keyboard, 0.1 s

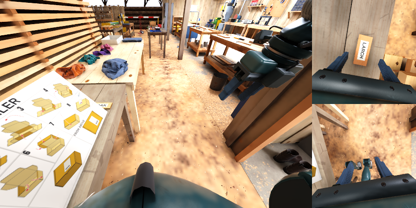R 232 187 250, -16 97 19, 98 14 11, 60. L -798 362 -282, 1 95 -30, -100 0 -1, 86. Base. Camera 451, 0 66 75, 100 0 0

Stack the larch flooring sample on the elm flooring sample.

L> d1 f15 w1
